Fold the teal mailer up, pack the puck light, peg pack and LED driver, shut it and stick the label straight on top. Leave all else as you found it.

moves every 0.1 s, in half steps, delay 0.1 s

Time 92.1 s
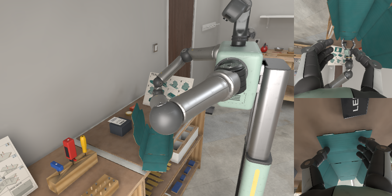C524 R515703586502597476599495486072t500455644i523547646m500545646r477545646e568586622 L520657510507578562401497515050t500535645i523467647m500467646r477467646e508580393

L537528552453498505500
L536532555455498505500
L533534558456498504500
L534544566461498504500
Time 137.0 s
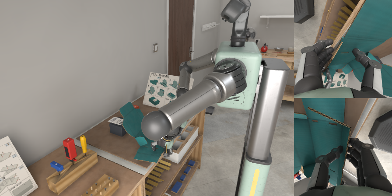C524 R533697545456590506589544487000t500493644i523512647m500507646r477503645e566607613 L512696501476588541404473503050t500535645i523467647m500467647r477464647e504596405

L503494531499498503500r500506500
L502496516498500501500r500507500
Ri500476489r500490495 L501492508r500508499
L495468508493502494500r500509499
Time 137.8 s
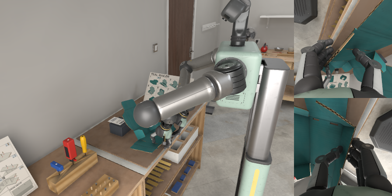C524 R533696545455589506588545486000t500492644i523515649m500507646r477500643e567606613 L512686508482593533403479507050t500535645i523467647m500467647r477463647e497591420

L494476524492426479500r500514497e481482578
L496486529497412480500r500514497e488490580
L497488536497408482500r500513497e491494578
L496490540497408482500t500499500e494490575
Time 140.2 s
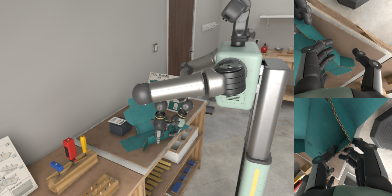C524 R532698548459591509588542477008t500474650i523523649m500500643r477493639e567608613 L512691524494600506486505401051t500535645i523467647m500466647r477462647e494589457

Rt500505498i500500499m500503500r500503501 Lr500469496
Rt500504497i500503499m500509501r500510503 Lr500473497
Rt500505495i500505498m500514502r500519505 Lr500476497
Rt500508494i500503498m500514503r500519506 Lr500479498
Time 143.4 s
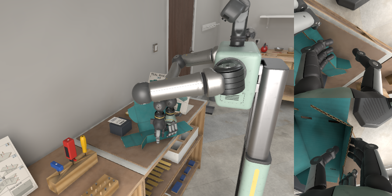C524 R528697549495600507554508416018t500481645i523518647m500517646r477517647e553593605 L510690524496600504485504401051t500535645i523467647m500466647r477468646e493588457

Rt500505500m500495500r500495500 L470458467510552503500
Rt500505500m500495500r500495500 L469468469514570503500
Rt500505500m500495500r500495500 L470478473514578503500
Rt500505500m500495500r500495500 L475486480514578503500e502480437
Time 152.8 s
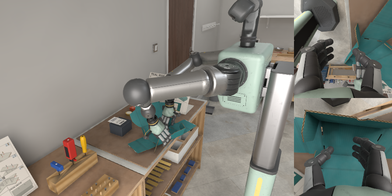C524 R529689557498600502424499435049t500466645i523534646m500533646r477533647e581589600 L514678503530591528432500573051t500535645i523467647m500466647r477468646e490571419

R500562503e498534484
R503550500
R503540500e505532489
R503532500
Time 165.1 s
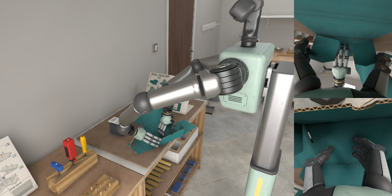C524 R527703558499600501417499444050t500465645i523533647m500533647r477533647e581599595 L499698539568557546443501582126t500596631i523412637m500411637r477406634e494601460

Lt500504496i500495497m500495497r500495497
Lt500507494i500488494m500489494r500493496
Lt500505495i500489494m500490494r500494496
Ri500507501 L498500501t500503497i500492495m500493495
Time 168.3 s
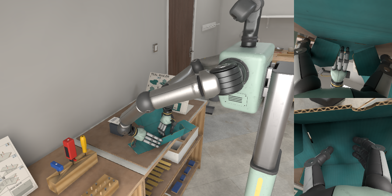C524 R527703558498600501417499444050t500465645i523533646m500533646r477533647e581599596 L500701540570558541445508583126t500602625i523414641m500412639r477401632e496603467

hold
L500500507501498502500
L498496504498498501500
L498494501497496500500m500501501r500495495
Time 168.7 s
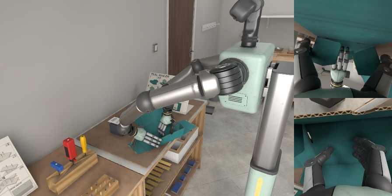C524 R527703558498600501417499444050t500465645i523533646m500533646r477533647e581599596 L500701540570558540445509583126t500602625i523414641m500416642r477402633e496603467

Rt500500502m500501501 L497492500496496498500m500496498r500494495
L497494502m500491495r500495496
L496496505m500492495r500499499
L496498508500500500500m500494496
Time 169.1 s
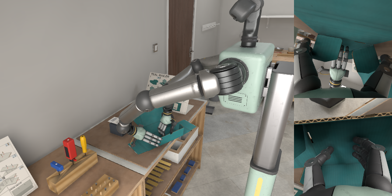C524 R527703558498600501417499444050t500466645i523533647m500533647r477533647e581599596 L499700540570559540444511582126t500602625i523414641m500412640r477397629e496602467

L496500508m500499499
Rt500499501 L499500506m500503502
L500500503
Rt500498501
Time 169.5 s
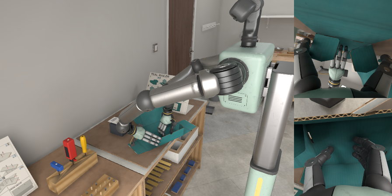C524 R527703558498600501417499444050t500466645i523534647m500533647r477533647e581599596 L499699541570559540444511582126t500602625i523414641m500408637r477398630e496602468

hold
Lt500490510m500498499
Ri500507502m500500499 Lt500486513m500499499
Lt500483514m500504502
Lt500485511m500511506
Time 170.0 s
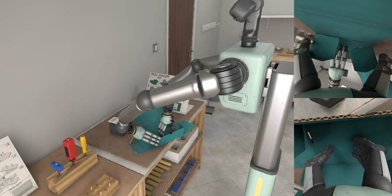C524 R527703558498600501417499444050t500465645i523533647m500533647r477533647e581599596 L499699541570559540444511582126t500597630i523414641m500407637r477398630e496602468

Lt500482511
Lt500476513
Ri500507501 Lt500472513
Lt500475510
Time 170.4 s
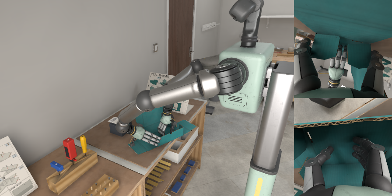C524 R527703558498600501417499444050t500465645i523533647m500533646r477533647e581599596 L498699541570559541444511582126t500582642i523414641m500413640r477398630e496602468

Rm500500501 Lt500483506m500507504
Lt500487505m499510505
Ri500508502r500501500
hold
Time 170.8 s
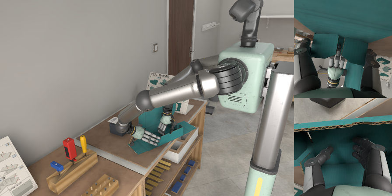C524 R527703558499600501417500444050t500465645i523533646m500533646r477532647e581599595 L497699541569559541443510581126t500573647i523414641m500413640r477398630e496602468

hold
L507502500
L506502501499502498500
L503502500500500500500
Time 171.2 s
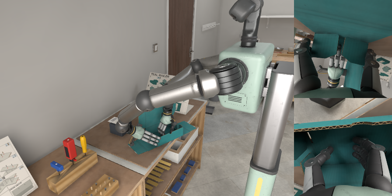C524 R527703558498600501417499444050t500465645i523533646m500533647r477533647e581599596 L497699541569559541443510581126t500574647i523414641m500413640r477398630e496602468

L500500500
Rt500499501
Rm500499500
hold
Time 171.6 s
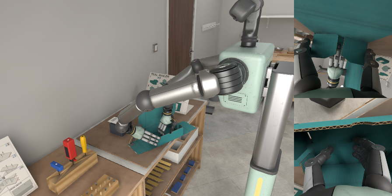C524 R527703558498600501417499444050t500465645i523533647m500533647r477533647e581599596 L497699541569559542442510581126t500572647i523414641m500412640r477398630e496602467

hold
R506522501
R506516501
R506510501t500499502
R506504501
R506496498
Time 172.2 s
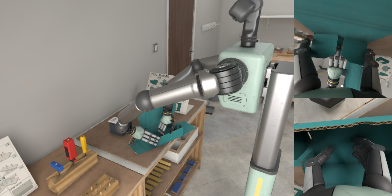C524 R527703558498600501417499444049t500466645i523534647m500533647r477533647e581599596 L497699541569559542442510581126t500572647i523414641m500412639r477398630e496602467

R507488495t500498501
R509478491t500499500i500499499
R512468489t500500499i500494499
R513454491
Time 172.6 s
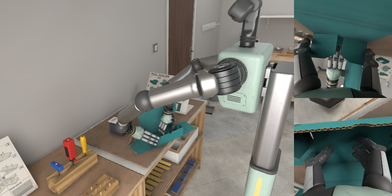C524 R528701558497600501417498444050t500465646i523540648m500533647r477533647e582598597 L497699541569559542443510581126t500571648i523414641m500412639r477398630e496601467

R514440492i500495499e498468511
R513430491e492444513
R513432494t500500499e487432509
R509458499e491454504
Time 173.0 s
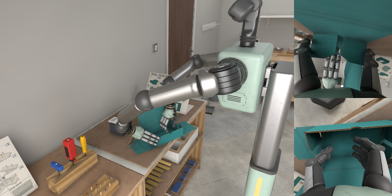C524 R531689556497600501417498444050t500465646i523534647m500533647r477533647e582590601 L497699541569559542443510581126t500571648i523414641m500412639r477398630e496601467

R504486499
hold
hold
hold
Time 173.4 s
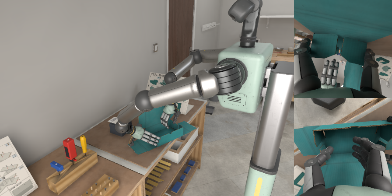C524 R531683555497600501417498444050t500465645i523533647m500533647r477533647e581584601 L497699541569559542443509581126t500571648i523414641m500412639r477398630e496601467

L504500499
R524494513497502507500
R560486536493506517500
R585482555488506525500
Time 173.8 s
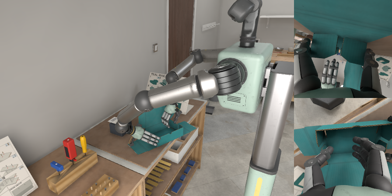C524 R534682557493600500417494445050t500465645i523533647m500533647r477533647e584584604 L497699541569559542443509581126t500571648i523414641m500412639r477398630e496601467

R597480561486508529500
R591486553485508530500e678490573
R585496541483508532500e688496548
R578506531483510534500e703512524
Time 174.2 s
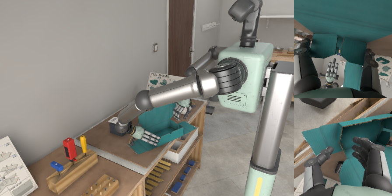C524 R554679569471595490418470451050t500465645i523533647m500533647r477533647e619583623 L497699541569559542443510581126t500571648i523414641m500411639r477398630e496601467

R579518525480512538500e712518495
R581526524478512545500e701512469
R578534524479514549500e662502459
R576546527479514549500
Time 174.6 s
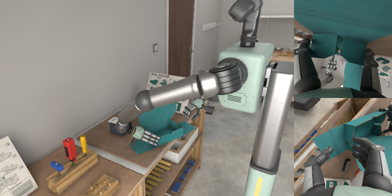C524 R570683574444580480428440465050t500465645i523533647m500533647r477533647e663585623 L497699541569559542443509581126t500571648i523414641m500411639r477398630e496602467

R574560529480514548500
R563576527482512544500
R553588524483510542500
R544592518483510539500
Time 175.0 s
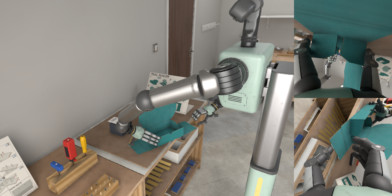C524 R584696581419554478449416482050t500465645i523533647m500533647r477533647e676590617 L497699541569559542443510581126t500571648i523414641m500411639r477398630e496602467

R537590511486508532500
R520580501492504520500
R504578495496502508500e464592457
R491574494e466578458
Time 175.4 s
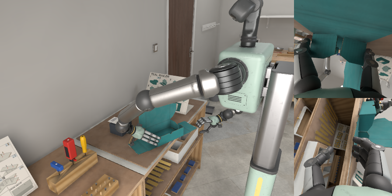C524 R591715584409535477467406491050t500465645i523533647m500533647r477533647e669614610 L497699541569559542443509581126t500570648i523414641m500411638r477398630e496602467

R488562494500502500500e474562460
R494534495e487534478
hold
hold
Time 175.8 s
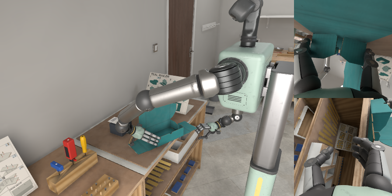C524 R589725583409534478467406492050t500465645i523533647m500533647r477533647e663626602 L497699541569559542443509581126t500570648i523414641m500411638r477398630e496602467

hold
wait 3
R498500497
hold
hold
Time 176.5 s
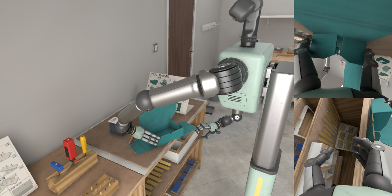C524 R589725583409534478467406492050t500465645i523533647m500533647r477533647e663626603 L497699541569559542443509581126t500570648i523414641m500411638r477398630e496602467

hold
R484498487
R467498477
R463494475
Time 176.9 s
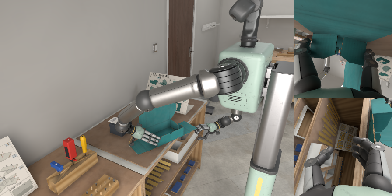C524 R586725581409534478467406492050t500465645i523533647m500533647r477533647e663627603 L497699541569559542443509581126t500570648i523414641m500411638r477398630e496602467

R469484480
R478466486
R488448494
R492436499500496497500m500501500e507442541
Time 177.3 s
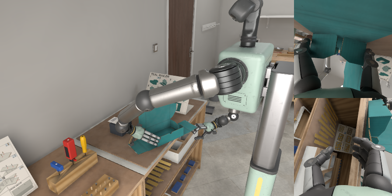C524 R580720578409534478467406492049t500465645i523533647m500532647r477533647e661625605 L497699541569559542443509581126t500570648i523414641m500410638r477398630e496602467

R490434500503494493500e507432544
R484434502505494489500
R480436499507494485500
R473438497510492483500e527430525
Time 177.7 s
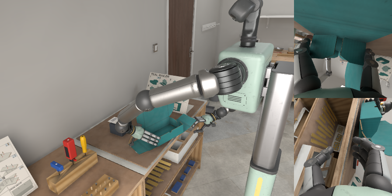C524 R577706578412541476461409488050t500465645i523533647m500533647r477533647e664610614 L497699541569559542443510581126t500571648i523414641m500409637r477398630e496602467

R468438496510490483500m500501500
R463440492508488484500
R459446490510486486500 Lt500491503m499507503
R454452486509486489500 Lt500493502m500504502r500501501
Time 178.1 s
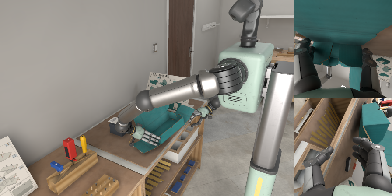C524 R570694577419553474452415479050t500465645i523533647m500533647r477533647e668597618 L497699541569559541443510581125t500564651i523414641m500421644r477398629e496602467

R451458483506488491500 Lm500502501r500503503
R447466476504488495500 Li500501500r500505505
R449476472503490498500 Lr500506506
R446488469504494499500 Li500501501r500506506
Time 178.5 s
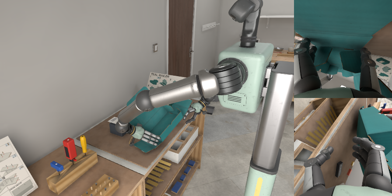C524 R559686573425558469450419470050t500465645i523533647m500533647r477533647e665593621 L497699541569559541443510581119t500560652i523415641m500423645r477398630e496602468

R447498466507494495500
R453510467513496484500e425512509 Lr500500499
R461520469519500472500e410506507
R469524473526500460500e391500506
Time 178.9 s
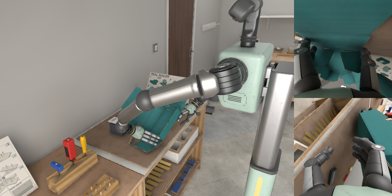C524 R548687567431566471444426463050t500465645i523533647m500533647r477533647e652596622 L497699541570559541443510582119t500560652i523414641m500423645r477400632e496602468

R479522481529500455500e376492502
R490510492521500471500e413490498 Li500501500r500498499
Lr500501501
R503500500502500496500 Li500501500r500502503
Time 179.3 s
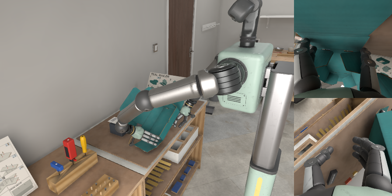C524 R544691564449584483429448453051t500465645i523533647m500533647r477533647e632595623 L497699541570559541443510582119t500559652i523413641m500423645r477398629e496602467

Li500503500r500502502
Li500503501
Li500504502
hold
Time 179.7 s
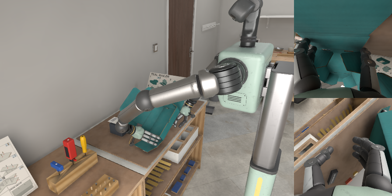C524 R545692564450585483429448453051t500465645i523533647m500533647r477533647e631595623 L497699541570559541443510582119t500560652i523414640m500423645r477398630e496602467

R503500500500500500500
R514502512495494506500
R524504524489488512500
R529504531488486514500 Li500499500r500500499
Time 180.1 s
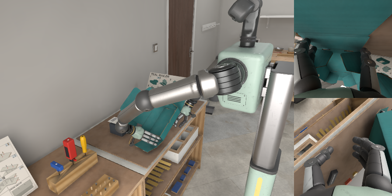C524 R546692566448583479432445452051t500465645i523533647m500533647r477533647e634595623 L497699541570559541443510582119t500559652i523415641m500423645r477399630e496602467

R529504531486484515500 Li500500501
R529504531485484518500 Li500502502
R528504529487486516500 Li500502502
R528504526486494515500
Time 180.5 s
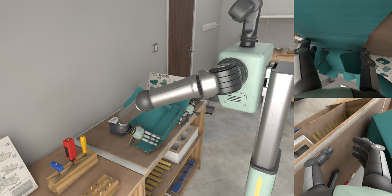C524 R553693574441572463446431451051t500465645i523533647m500533647r477533647e650593623 L497699541569559541443510581118t500558652i523415642m500423645r477399630e496602467

R532506524486502515500
R532506521486508515500 Li500500499
R532508521486514515500 Li500499499
R533508523486516515500e526508492
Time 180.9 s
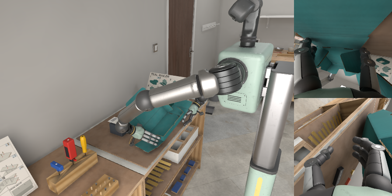C524 R558694578433562459452422460051t500465645i523533647m500533647r477533647e657594622 L497699541569559541443510581117t500558652i523416642m500423645r477399629e496602467

R531506520486514515500r500499500
R518504512492508510500
hold
hold
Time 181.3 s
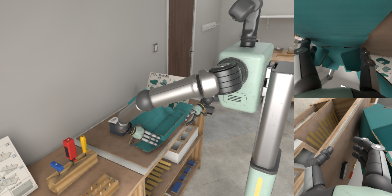C524 R564696582425553460456415470051t500465645i523533647m500533647r477532647e662595620 L497699541569559541443510581117t500558652i523415641m500423645r477399629e496602468

Rr500501500
hold
hold
R502498496
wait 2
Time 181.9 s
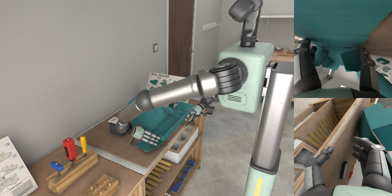C524 R563696582425553460456415470051t500465645i523533647m500533647r477533647e662596620 L497699541569559541443510581117t500558652i523415641m500423645r477399629e496602468

R500498497
hold
Rr500501500
R510502503498502501500
R526508513495506503500
R538510520493508507500
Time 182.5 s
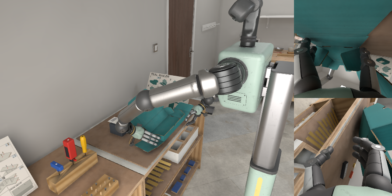C524 R565696583424552460456415472051t500465645i523533647m500533647r477533647e663596620 L497699541569559541443510581117t500558652i523415641m500423645r477399629e496602468

R541512520494510509500
R541516520494510509500
R536518516493508507500
R531522513493508507500
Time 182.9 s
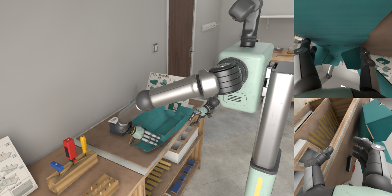C524 R574699588419545463460411479051t500465645i523533647m500533647r477533647e667598618 L497699541569559541443510581117t500558652i523415641m500423645r477399629e496602468

R527530510494506509500r500499500
R527534508496504508500
R526534506496504508500
R524534503497504507500
